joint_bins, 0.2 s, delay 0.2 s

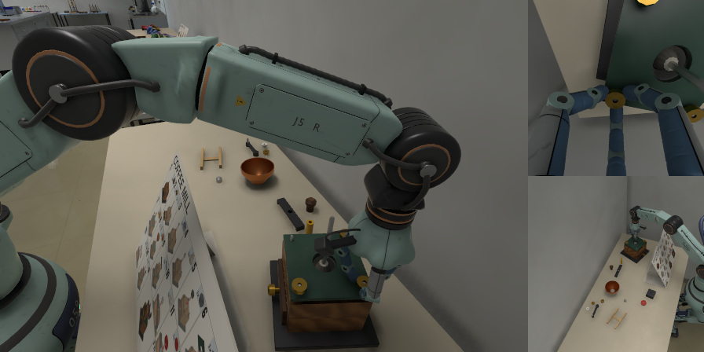R joints 25 44 55 4 72 -80, 567 -274 902, 0 -1 -100, 60 80 0, 19, tips 0 -19 146, 15 9 146, -14 9 146. Torso joints 186. Base. Camera 316 -458 1303, 30 76 -57, 93 -37 -1

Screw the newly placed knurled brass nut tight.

128 128 127 128 129 205 8 128 128 128 128 128 128 128 128 128 128 128 128 128
